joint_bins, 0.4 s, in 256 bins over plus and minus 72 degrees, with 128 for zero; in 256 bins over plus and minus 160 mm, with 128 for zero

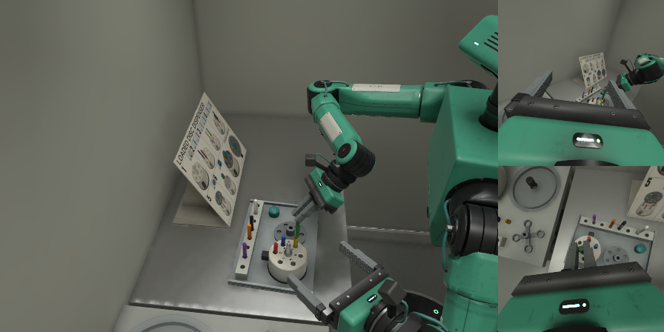R joints 82 6 -86 121 -135 91 79, 450 143 1026, 55 34 -76, 53 -85 1, 11. L joints 0 36 66 137 -72 83 -15, 357 428 1217, 80 -59 -7, -60 -80 -3, 110. Torso joints 634. Base. Camera 330 859 1777, 26 -73 -63, -95 -31 -2

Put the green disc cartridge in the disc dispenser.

121 127 119 129 117 127 133 20 128 128 128 128 128 128 128 255 128 128 128 128
